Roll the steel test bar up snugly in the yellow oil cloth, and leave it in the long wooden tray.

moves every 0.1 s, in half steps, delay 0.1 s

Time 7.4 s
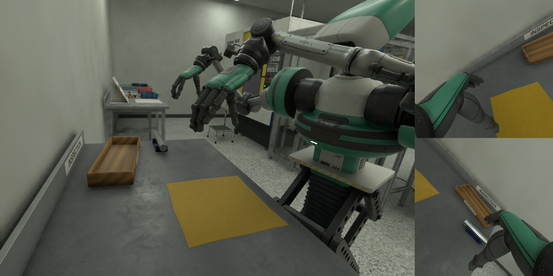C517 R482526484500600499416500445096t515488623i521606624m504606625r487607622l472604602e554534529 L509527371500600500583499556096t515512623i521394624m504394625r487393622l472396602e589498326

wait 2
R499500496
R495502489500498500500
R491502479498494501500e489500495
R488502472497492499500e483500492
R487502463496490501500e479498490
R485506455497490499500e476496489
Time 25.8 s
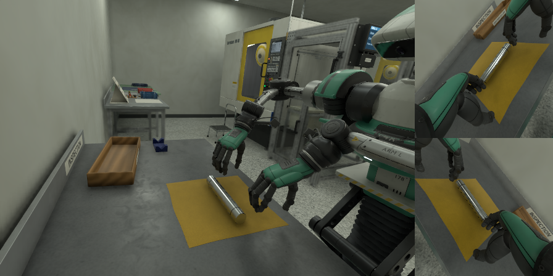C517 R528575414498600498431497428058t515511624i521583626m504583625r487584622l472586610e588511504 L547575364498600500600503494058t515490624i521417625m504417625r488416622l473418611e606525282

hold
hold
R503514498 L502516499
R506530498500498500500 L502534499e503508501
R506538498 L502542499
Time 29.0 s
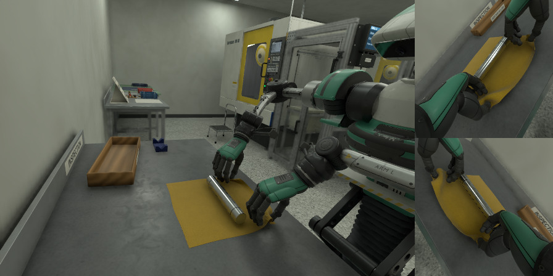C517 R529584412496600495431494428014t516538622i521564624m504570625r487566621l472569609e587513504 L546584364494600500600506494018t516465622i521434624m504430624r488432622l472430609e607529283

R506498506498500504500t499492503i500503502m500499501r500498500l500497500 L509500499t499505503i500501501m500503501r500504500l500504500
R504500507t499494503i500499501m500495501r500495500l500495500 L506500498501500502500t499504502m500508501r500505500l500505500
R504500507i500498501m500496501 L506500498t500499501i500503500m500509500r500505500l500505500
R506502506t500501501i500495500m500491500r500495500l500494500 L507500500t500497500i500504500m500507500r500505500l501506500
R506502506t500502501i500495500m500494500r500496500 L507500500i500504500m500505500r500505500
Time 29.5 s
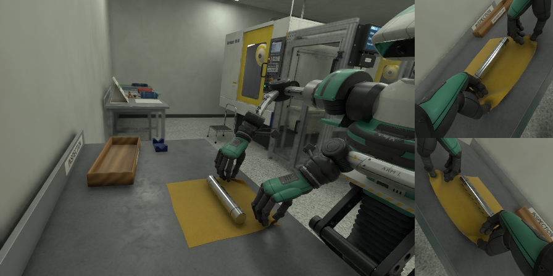C517 R530583414494600494431492428012t515535624i521561625m504564626r487561621l472563610e589511505 L548584364493600501600507494015t515468624i521436625m504439625r488439622l472437609e608530282

R506502506t500502501i500495500m500494500r500495500l501494500 L507500500t500497500i500504500m500505500r500505500l500506500
R504502507t500502501i500495500m500494500r500495500l501494500 L507500500t500497500i500504500m500505500r500505500l500505500
R503502505t500503501i500495500m500494500r500495500l500494500 L507500500i500504500m500505500r500505500l500505500
Rt500503500i500494500m500494499r500495500l500494500 Lt500497500i500504500m500505500r500505500l500506500
Rt499505500i500494500m500494500r500495500l500494500 Lt500497500i500504500m500505500r500505500l500506500
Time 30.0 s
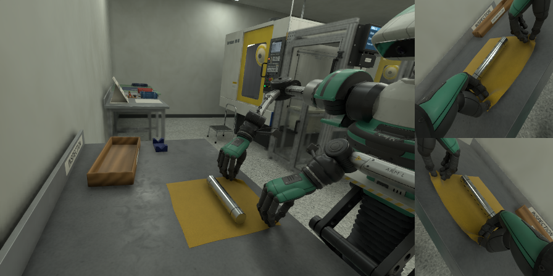C517 R531583415494600494431492428000t515541625i521555626m504555626r487554622l472555610e591510505 L550584364493600501600508494005t515464624i521442625m504445625r488446622l472444609e608530281

Rt500505500i500493499m500494500r500495500 Lt500497500i500504500m500505500r500505500l500506500
R499498498t500506500i500492498m500494500r500495500 L497496499t500496500i500505500m500505500r500505500
R494490499t500505498m500497498 L494486499i500505500m500505500
R493480497t501514496i499490496m500493497 L491476497t499496501i500505500
R491474497t502519493i498489495m501492496 L491472497t499495500i500506499e494480499
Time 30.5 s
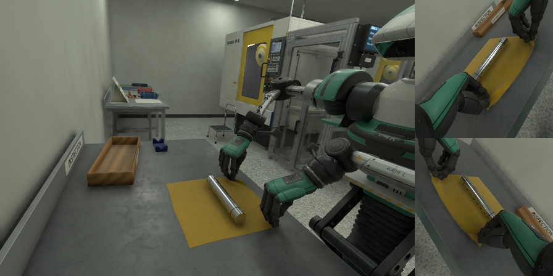C517 R530582414495600494431492428000t515541626i522550626m504552627r487547622l472549610e590510505 L549582364493600501600507494000t516461625i521448626m504451626r488453622l472451609e608529281

R492472496t502520493i498490496 L492474496t500493500
R491474497 L492476496t500493498i500503499m500503498
R493478497 L493480497t500489496i499505498m500505497
Lt501482494i499509496m500506496
Lt501480493i499510496m501507496
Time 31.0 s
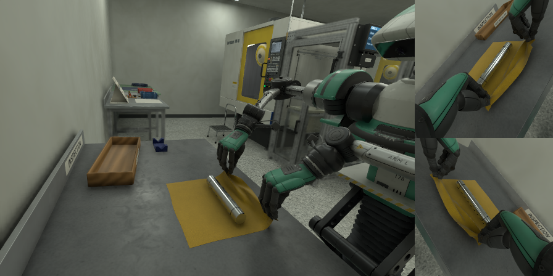C517 R528576414494600494431492428000t514542626i520549625m504551627r487547622l472549610e590510505 L547576363493600501600507494000t515460626i521452625m503451626r488453622l472451609e608526281

hold
hold
hold
hold
L499500498
hold
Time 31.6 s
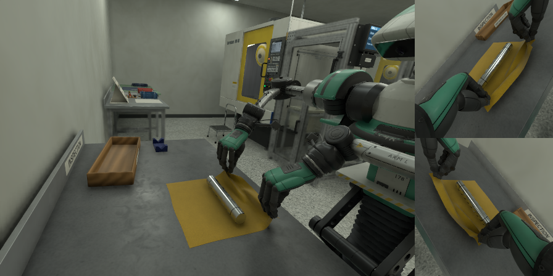C517 R528576414494600494431492428000t514542626i520549625m504551627r487547622l472549610e590510505 L547577363493600501600507494000t515459626i521452625m504451627r488453622l472451609e608526281

hold
L500500500
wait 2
R476490492 L479492490
R451482484 L457482478
R438480479 L442480471
R441486479 L442484471
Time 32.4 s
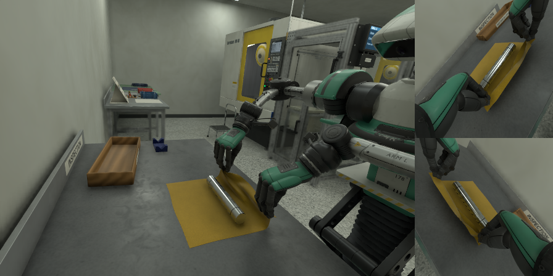C517 R521574411495600494431492428000t514542626i520549625m504551627r487547622l472549610e585513502 L540574359493600501600507494000t515459626i521452625m504451627r488453622l472451609e607524281

R444492480 L445492474e493488504
R447498482 L450498478e492490506
R455504482 L455506482e491496508
R461510485 L461512485
R467514486 L467514486
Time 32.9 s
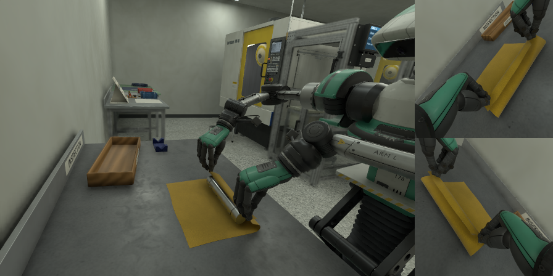C517 R509574407495600494431492428000t514542626i520549625m504551627r487547622l472549610e575519497 L528574354493600501600507494000t515459626i521452625m504451627r488453622l472451609e606523282

R471516488500500500500e480510484 L473516489
R477518491e483508485 L477518491
R478518493e484506487 L480520492
R482522495 L483520492
R484520494t502519493 L484520494
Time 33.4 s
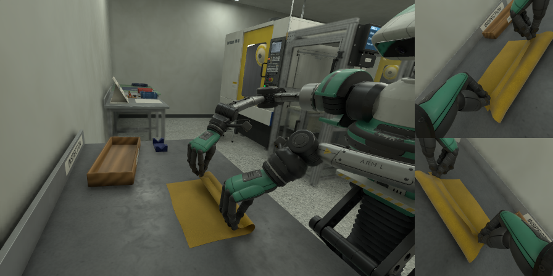C517 R502578405495600494431492428000t514542626i520549625m504551627r487547622l472549610e571521493 L522579352493600501600507493000t515459626i521452625m504451627r488453622l472451609e604525284

R487514494t502511496i500497498m500498497r500506501l499505500 L485512496t501489496i499501499m500500498r499494500l499495501
R489506495t501495499i501510501m500511500r500513501l498512501 L488504496t501504499i501489502m500491499r499488500l499488501
R491498497t501484499i501519500m500515499r500521500l499518500 L491496497t500515499i500481501m500485500r499477502l500482500
R491494497t501483499i500517500m500513499r500518500 L492494496t501515499m500483500r500484500l500480500
R492494496t500486500i500514500m500510499r500510499l501508499 L492496496t500513500i499486500m500488500r501490499l501489499
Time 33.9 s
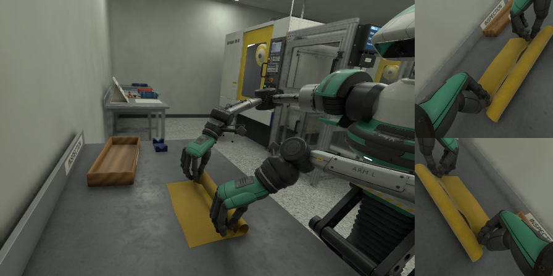C517 R499580403495600494431492428013t515534625i521561626m504563626r487563622l471563610e569522491 L519581351493600501600507494011t515466625i522441627m504440626r487436623l471437610e604526285

R492490496i500505500r500504499l501506499 L492492496i500493499r501497499l501495499
R498468494498502501500m500503500 L499468496i500497499l501499499
R506448487495506503500r500501500 L510442493t500499500i500501499m500501500r500501500l500501500e506468487
R515454468490512507500 L532436479499500498500t500504500i500496500m500496500r500496500l500496500
R522476447485518510500 L551444464499500496500t500501500i500498500m500498500r500498500l500499500
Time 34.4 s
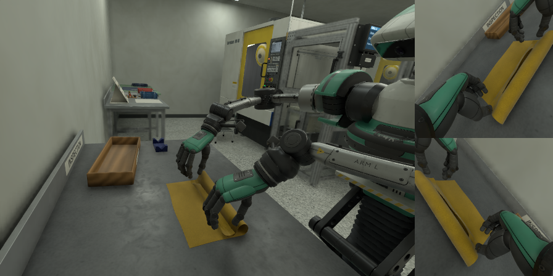C517 R499573400492599491429488431030t515524625i521569626m504569625r487570621l472571609e569521491 L520572348493600500600507494029t515475625i521431625m504431626r487431622l472429609e605521282

R529496431482524512500 L565454453498500494500t500507500i500493500m500493500r500493500l500493500
R530502425480526513500 L570458446498500494500t500501500i500499500m500499500r500499500l500499500
R531504424478526514500 L572460445500500493500t500506500i500494500m500494500r500494500l500494500
R531504424478526514500 L573460444500500493500t500501500i500499500m500499500r500499500l500499500
R531504424479528516500 L573460444500500493500t500507500i500494500m500494500r500494500l500494500e575474458
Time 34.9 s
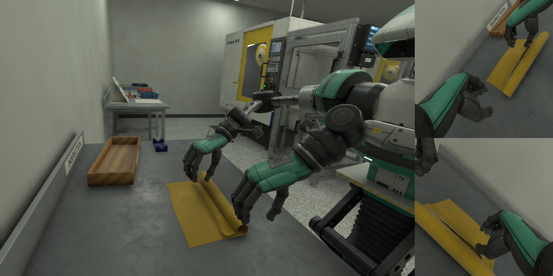C517 R505572383480596479419472448030t515524625i521569626m504570625r487570621l472571609e565529485 L535562337497600500600503494041t515481625i521425626m504425626r487425622l472423609e620516270

R531504424479528516500 L568462448t500511500i500490500m500490500r500490500l500491500
R530504422477528515500e478558438 L545474466499500496500t500516500i500485500m500485500r500486500l501488499
R529504428478524514500 Lt500517500i500483500m500483500r500483500l501487497
R518502455487516509500 Lt500517499i500482499m500482499r500485499l500487495
R505502482 Lt500516498m500484499r500487499l500488495
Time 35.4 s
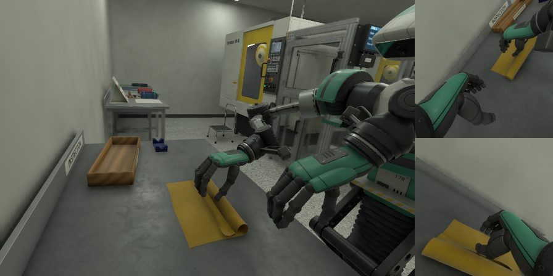C517 R512573364463588469415455474030t515524625i521569626m504570625r487570621l472571609e560542471 L546555328500600500600500494077t515499625i521407626m504407626r487407622l473407608e630513265

L501500502r500491500l499491496
Li500495499r500494500l500495497
R503498501 Lr500496500
hold
Ri500501500
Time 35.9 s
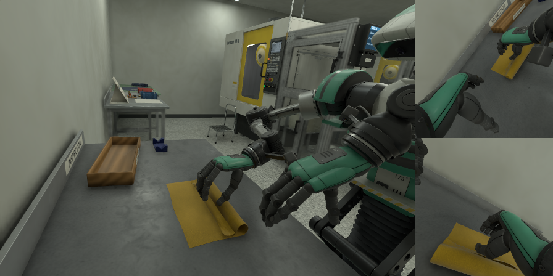C517 R512573364462587469415454475030t515524625i521569626m504570625r487570621l472571609e560542471 L546556328500600500600500494096t515513623i521394624m504394625r487394622l473399604e630513265

Rt515507500i501513501m500505502r500501500
Rt539524492i502536496m500523504r499513502l499505500 Ll499496498
Rt550544477i504556485m500557496r498539499l495517498
Rt537558461i504555476m500571480r497555490l491534491
Rt504560455i503535478m501552479r496559474l490541481
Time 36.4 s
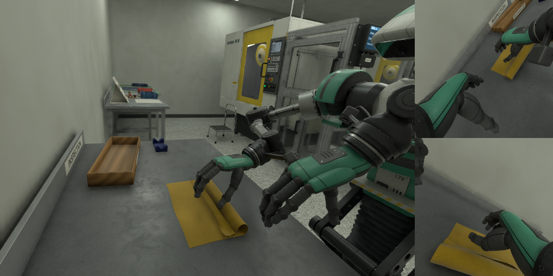C517 R512573364462587469414454475043t561554612i524615619m504610628r486596623l469582608e560542471 L546556328500600500600500494096t515513623i521394624m504394625r487394622l472396602e630513265

Rt487541469i502517485l494529483
Rt486518487i501508492m500510491l498515488
Rt492504499i501505495m500507492r500505495l499507493
Rt498501500l499505494
Rt499501500i500501499 Lr500501500
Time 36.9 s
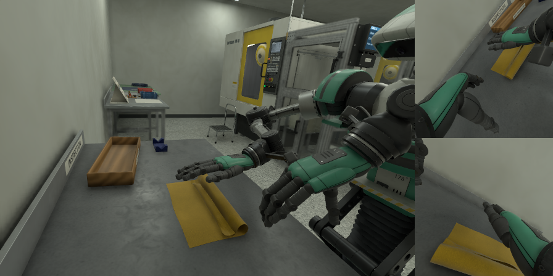C517 R512573364462587469415454475029t556603575i527643598m504652604r482645598l461620588e560542471 L546556328500600500600500494096t515512623i521394624m504394625r487394622l472395602e630513265

Rt499500500 Li501500500m501500500r500519501l500508504
Rt499500500 Li502500500m502500500r501552487l503537506
Lm502500500r502563457l507561486
Lm502500500r503543447l507555458
Lr502515460l505527453
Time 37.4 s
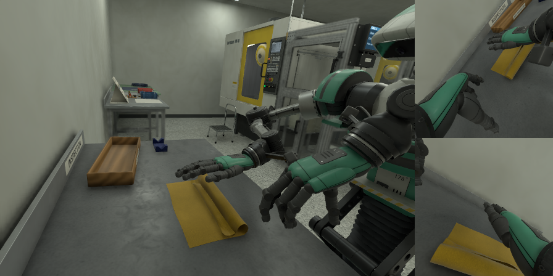C517 R512573364462587469415454475029t555604575i527643597m504653602r483645598l460623585e560542471 L546556328500600500600500494096t515513623i523394624m506394625r489455595l475448600e630513265

Lr501501486l501504471
Lr500500498
R500506500 Lr500500498l500499497
R501540502 Ll500500498
R501578504 Ll500500499
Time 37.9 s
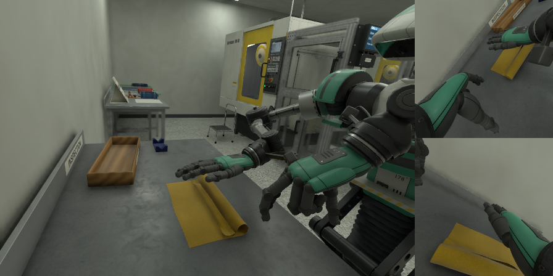C517 R512574364462587469415454475029t555604575i527643597m504653602r483645598l460623585e561543471 L546556328500600500600500494096t515513623i523394624m507394625r490460568l479461560e630513265

R502592506e516530499 Lr500500498
R502582503e512524497
R501564502
R497548499
R478526493
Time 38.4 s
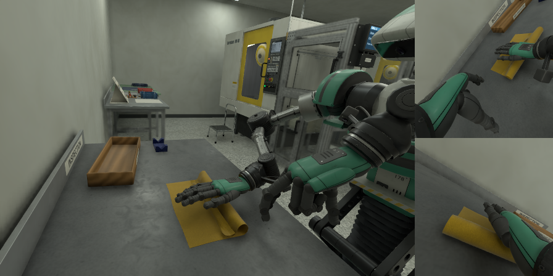C517 R512594364463587469414454475029t555604575i527643597m504653602r483645598l460623585e564549470 L546556328500600500600500494096t515512623i523394624m507394625r490460566l479461560e630513265

R456510484t499501500
R434510476501500502500
R422510470t500501500e479500457
R417510469e477498451
R417512469t501500500e477498448
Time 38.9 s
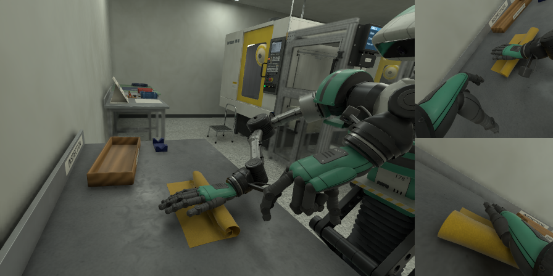C517 R497595358463588469414455475029t556604574i527643597m504653602r483645598l460623585e559549461 L546556328500600500600500494096t515512623i523394624m507394625r490460566l479461560e630513265

R417508469t499501500e481500446
R420504469t500500501e482498444
R427510474
R440510478t501499500
R463492488
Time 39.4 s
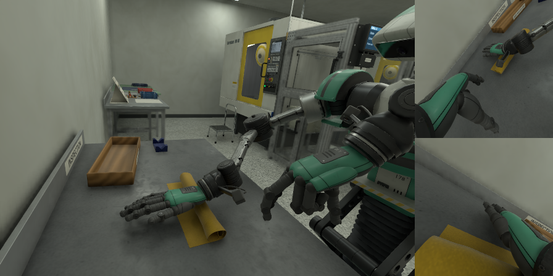C517 R479595351464589470414457474030t556603575i527643597m504653602r483645598l460623585e554546448 L546556328500600500600500494096t515512623i523394624m507394625r490460566l479461560e630513265

R492478498t499500500
R534476516
R578486530t499501500e519506562
R596498540e524506568
R591504536e523506559
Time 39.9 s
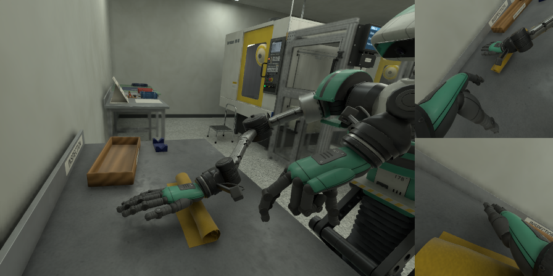C517 R487591354462587469415454475029t556604575i527643597m504653602r483645598l460623585e557547457 L546555328500600500600500494096t515512623i523394624m507394625r490460566l479461560e630512265

R563520526
R531530511t501500500
R491524497
R460510483
R436510475t499500500
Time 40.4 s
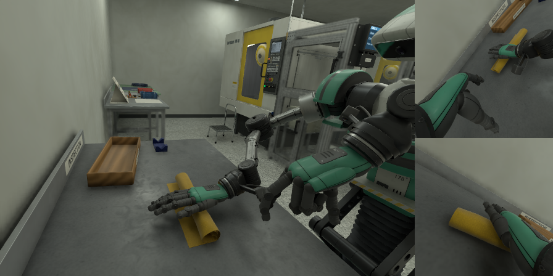C517 R496594358461587468415453475030t557603574i527643597m504653602r483645598l460623585e559549459 L547555328500600500600500494096t515512623i523394624m507394625r490460566l479461560e630513265

R422512470e481494446
R417512469t498501500e479492439
R417512469e481492436
R418514470e485496431
R420512469t498500500e490494427
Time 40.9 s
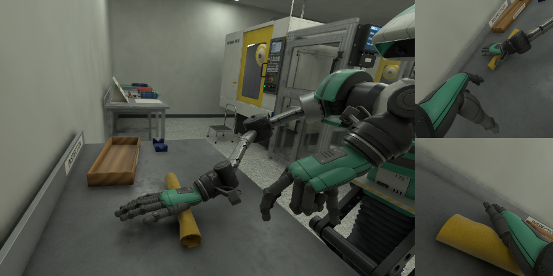C517 R475595350463588469414455475029t556604574i527643597m504653602r483645598l460623585e553546445 L546556328500600500600500494096t515512623i523394624m507394625r490460566l479461560e630513265

R429504473e493492428
R444502477t500499500e497492437
R465492487t502500500
R484474494
R501442502
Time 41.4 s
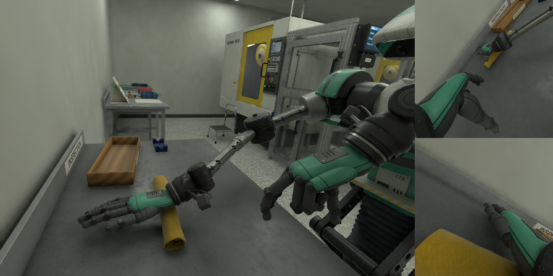C517 R464594345463588470414455474029t555604574i527643597m504653602r483645598l460623585e551543434 L546556328500600500600500494096t515512623i523394624m507394625r490460566l479461560e630513265

R515420512498500501500 L495498503
R520422530502494492500 L464504514504498499500
R516440547506488484500e483446564 L426512525507494500500
R510460563510482479500e485436568 L399518533510492501500
R508470574512480475500e493440565 L393520535508490502500
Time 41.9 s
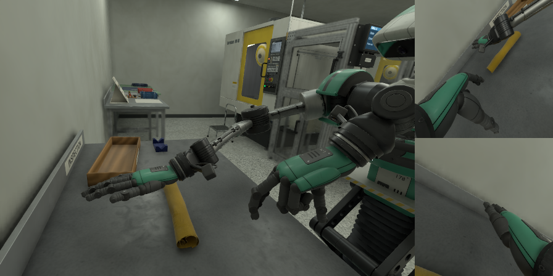C517 R467577353471591470413462468029t556604574i527643597m504653602r483645598l460623585e548533448 L534558333501600504600499497096t515512623i523394624m507394625r490460566l479461560e620514270

R510470577513478472500e498444559 L395518533508490502500
R515468577515478471500 L398518534508490502500
R514470575515478471500 L401518535511492502500
R511470574513478472500 L398518534509492503500
R509472575513478472500 L397518532509492503500
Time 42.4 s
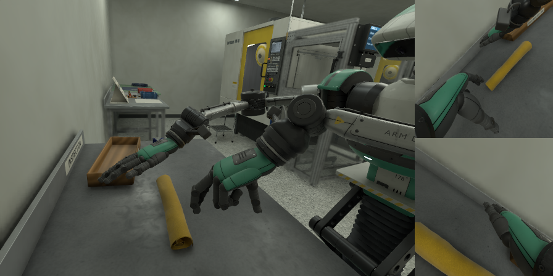C517 R471571371495597478414484451029t556604574i527643597m504653602r483645598l460623585e549522460 L511562341500599511600499504096t515512623i523394624m507394625r490460566l479461560e602518285

R510472570511480473500 L395518533509490503500e438506584
R509482547507486481500 L396516535509490503500
L404514532508490502500
L437510520
hold
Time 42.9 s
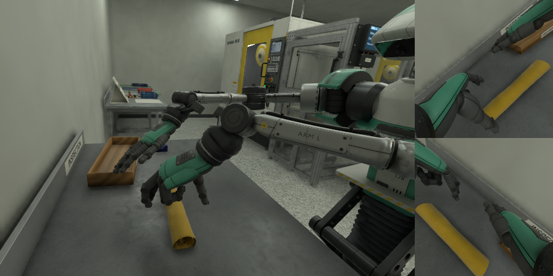C517 R473567383512598484420500441029t556604574i527643597m504653602r483645598l460623585e549520462 L486567350500598519599498511096t515512623i523394624m507394625r490460566l479461560e589519308

hold
L502498499
hold
Rt503498501i500499502m500500501
Rt518481511i499491510m500494506r500491508l500499502
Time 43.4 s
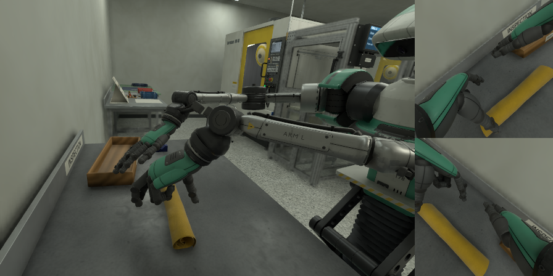C517 R473567382511598484419500441029t556604574i527643597m504653602r483645598l460623585e549520462 L485567349499598519599499511096t515512623i523394624m507394625r490460566l479461560e588519308

Rt521453530i498480518m501479516r502454523l502481515
Rt501425543i498472521m502467520r505410505l511438515
Rt458409541i498474517m502462516r507410466l517420486
Rt445427522m501473508r506443450l514440460
Rt456461506i499490505l510477460
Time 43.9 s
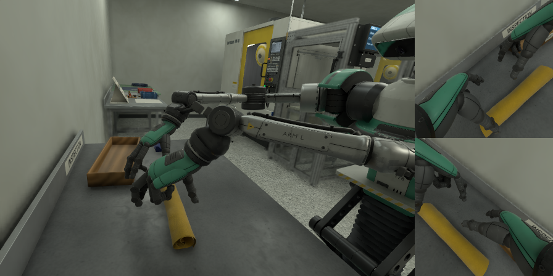C517 R473567382511598484419500441088t540507626i524611622m506611625r490542582l474541579e549520462 L485567350499598519599499511096t515512623i523394624m507394625r490460566l479461560e588519308

Rt480480497l505498481
Rt492491498r500500494
Rt494495498
Rr500501497l500500499
R501500502t497500500 L503500501
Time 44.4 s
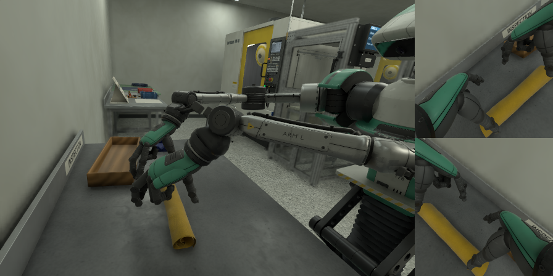C517 R473567382511598484419500441096t517487623i523605625m506607625r490540567l479539560e549520462 L485567350499598519599499511096t515512623i523394624m507394625r490460566l479461560e588519308

R521514510r500500499 L520514508501502502500
R544532519500502500500t499505502i500498501m500498501 L541534518t500498500i500505501m500502500
R547544520t499506501i500494501m500494500 L543546517500502500500t500495501i500508501m500506500
R529546512500502500500t500507501i500493501m500493500 L528544513t501493501i500509501m500507500
R511546505t500509500i500490500m500489500 L511544505t501489501i500511500m500511500
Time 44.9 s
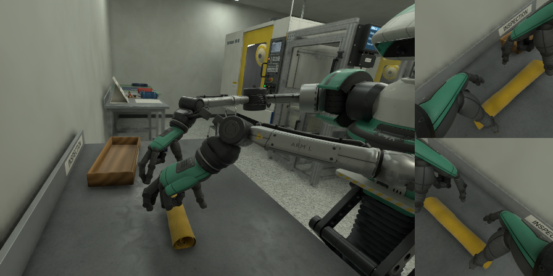C517 R480573385511598484419499442093t515493624i523600626m506603625r490540566l479539559e553522469 L492573352498598519599500510096t514510623i523401625m506398625r490460566l479461560e591524303

R503546501t500505500i500496500m500495500 L503544501t500495501i500505500m500506500
R500540500t500504500i500497500m500495500 L499540498i500505500m500506500e499512503
R500532500t500505500i500496500m500495500e498504497 L500532500i500505500m500505500e499508503
R500520500t500505500i500496500 L500520500t500501498m500505500
R500506500t500505500i500497500m500495500 Lt500498499i500505500m500505500
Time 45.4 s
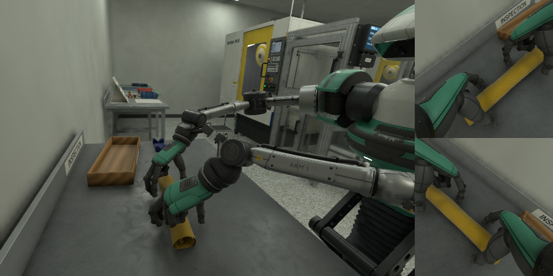C517 R481583386511598484419500442073t515503624i523591626m506592625r490540566l479539559e553524469 L492583353498598519599500510077t515503625i523412625m506409625r490460566l479461560e592527303

Rt500505500i500496500m500495500 Lt500496500i501505500m500505500
Rt500504500m500495500 Lt500494500i501505500m500505500
Rt500504500i500496500m500495500 Lt500494500i500505500m500505500
Rt500504500i500496500m500495500 Lt500495500i500505500m500505500
Rt500504500m500495500 Lt500495500i500505500m500505500
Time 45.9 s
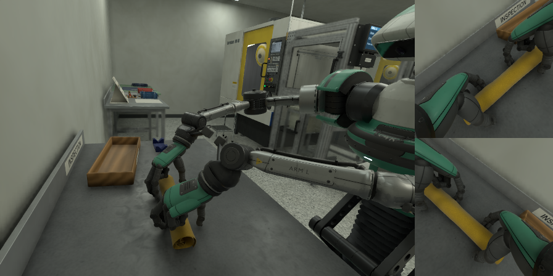C517 R481584386511598484419500442062t515509624i523586626m506586625r490540566l479539559e553524469 L492584353498598519599500510063t515496624i524419625m506417625r490460566l479461560e592527304

Rt500504500i500496500m500495500 Lt500494500i500505500m500505500
Rt500504500i500496500m500495500 Li500505500m500505500
Rt500504500i500496500m500495500 Lt500495500i500505500m500505500
Rt500504500i500496500m500495500 Lt500495500i500505500m500505500
Rt500504500i500495500m500495500 Lt500495500i500505500m500505500
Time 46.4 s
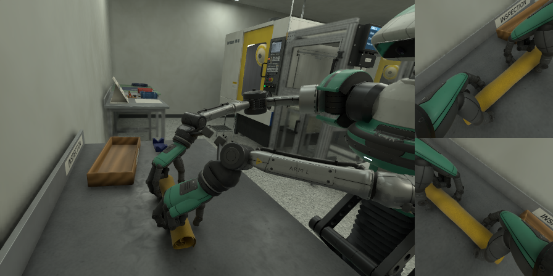C517 R481584386511598484419500442050t515515624i523580626m506579625r490540566l479539559e553524469 L492584353498598519599500510048t515488624i524426625m506424625r490460566l479461560e591527304

Rt500504500i500495500m500495500 Lt500495500i500505500m500505500
Rt500504500i500494500m500495500 L500502500t500495500i500505500m500505500
R500502500t500504500i500494500m500495500 Lt500495500i500506500m500505500
R500504500t500504500i500494500m500495500 L503504501t500495500i500506500m500505500
Rt500504500i500494500m500495500 Lt500495500i500507499m500505500
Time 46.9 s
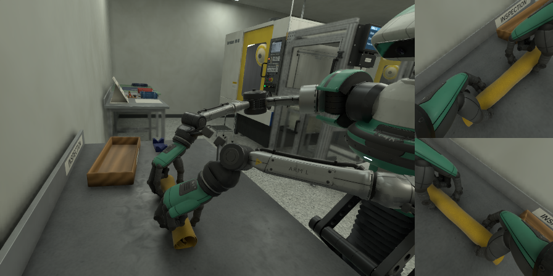C517 R480584386511598484419500442038t515519625i523572626m506573625r490540566l479539559e553525469 L492584353498598519599500510036t515482624i524431626m506431625r490460566l479461560e591527304

R503504501502500499500t500505500i500494500m500495500 Lt500495500i499503499m500505500
Rt500505500i500493500m500495500 Lt500494500m500505500
Rt500506499i500492499m500495500 Lt500499500m500505500
Rt500502499i500496499m500495500 L500500500i500502500m500505500
Rm500495500 Lm500506500
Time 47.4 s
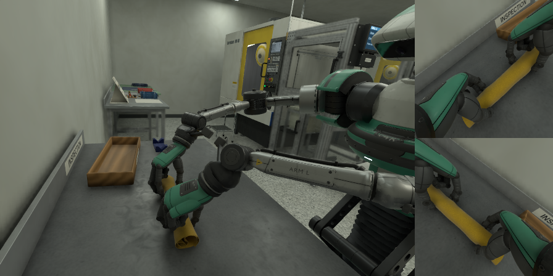C517 R480584386511598484419500442033t515520625i524569627m507567625r490540566l479539559e553524469 L492584353498598519599500510033t515482625i524431626m506436626r490460566l479461560e592527304

Lm500506499
Rt500502500m500495500 Lm500507499
Lm500508499
Ri500497499m499495500 Lt500492499i499504499m499504498
Rm499495500 Lt501478496i499511497m499510495r500499498l500500498
Rm499494500 Lt502466491i498516495m499516492r500500497
Lt503461487i498519494m499519491r500500497l501500497
Rm500493499 Lr500500497
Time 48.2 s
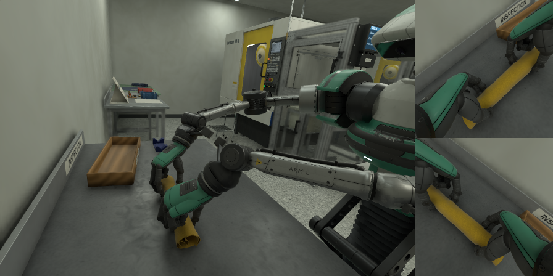C517 R480583385511598484419499442033t516518625i524568626m506563626r490540566l479539559e553524469 L492584352498598519599500510030t518481625i524433625m507438626r490460563l479461557e592527304

Ri500498500m500493499 Lr500500497l501499498
Rm500492499 Lr500500497l500500498
R504500502t499507499i499497499m500496498 L501494502t501462487i497519494m498520491r500500497l500500498
R504492502t500521495i499491497m499490495r500500498l500501499 L501486502i497520494l500500498
R504478502t502534490i498485495m499484492r500500497l501500497 L501474502r500499497l500499498
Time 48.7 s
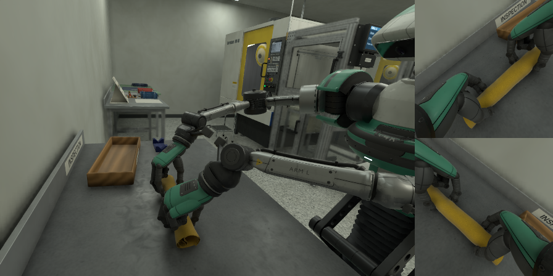C517 R481583386511598485419500442032t516518625i524568626m507562626r490540566l478539559e553524469 L493584353499598519599500510030t518481625i524433626m509438626r490460559l479460554e592527303

R500462500t503539487i498482494m499481491r500500497l501501497 L501458502t501461486m496521490l500499498
R502444499r500500497 L501442502i497521493l500499498
R504432499r500500497l501500498 L503432501m498521490r499499499
R503428498t501538487i497482494r500500497l500500498 L503430498500502500500l500499499
R502432499i497481494r500500497l500500498 L502432499r499499499
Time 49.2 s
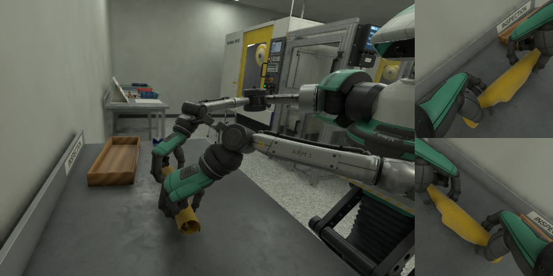C517 R480570386511598485418500442030t518520625i524567625m509562626r490540561l479540555e553521470 L492570352498598519599500510029t520480625i525434626m504440626r490459557l478459551e591522302

R502452499m497480490r500500497l500500498 L503454501m501520490r500499499
Rl500501498 Lt499460486r500498499e499486498
R504490499t501539487r500501498l500501498 L504492502i496521493
Ri498481494l500501498
hold
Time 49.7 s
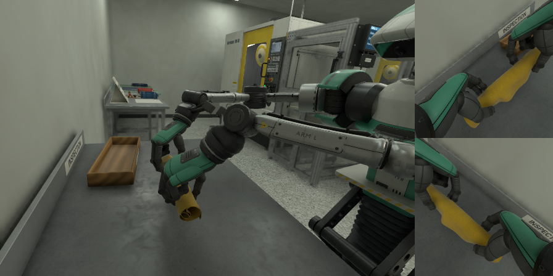C517 R480566386511598485418500442030t519519625i524567625m510562626r491541558l478541552e553519470 L492566352499598519599499510029t520481625i525434626m505440627r490457556l478458551e591519302

Rm495480491r499501499l500501499
hold
Rr499501499
Ri497480494m496479490r500501499
Rt500539486r500502499
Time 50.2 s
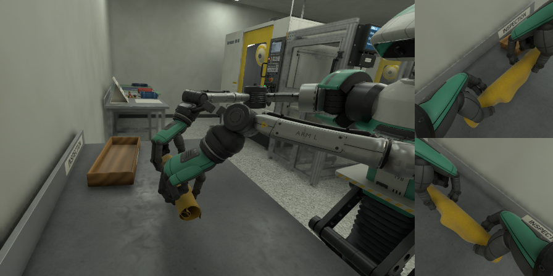C517 R480566386511598485418500442030t519520625i524567626m509562627r490542556l478542551e553519470 L492566353499598519599499510029t520481625i525434626m505440627r490457556l478458551e591519302

hold
R503494501t500540486
Ri498480493
hold
hold
